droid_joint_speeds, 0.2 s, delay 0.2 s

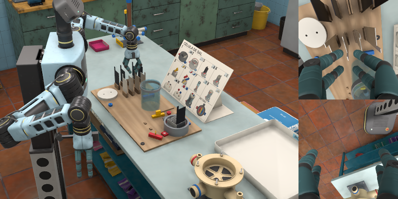R joints 109 147 -80 136 -86 115 79, 131 -489 319, 0 0 -100, 0 100 0, 112, tips 19 -66 131, 19 66 131, -19 66 131, -19 -66 131. L joints 93 97 -106 116 -96 79 29, 353 437 183, 0 -1 -100, 99 16 0, 18, tips 19 17 131, 19 -17 131, -19 -17 131, -19 17 131. Torso joints 825. Base. Camera 248 -1570 1248, 8 84 -53, 100 -10 0

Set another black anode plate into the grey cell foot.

[0.00, 0.00, 0.00, 0.00, 0.00, 0.00, 0.00, 0.00, 0.000, 0.000, 0.000, 0.000, 0.000, 0.000, 0.000, 0.000, 0.000, 0.000, 0.000, 0.000, -0.05, 0.19, 0.03, -0.22, 0.03, -0.06, -0.11, 0.84, 0.000, 0.000, 0.000, 0.000, 0.000, 0.000, 0.000, 0.000, 0.000, 0.000, 0.000, 0.000, 0.000, 0.000, 0.000, 0.00]
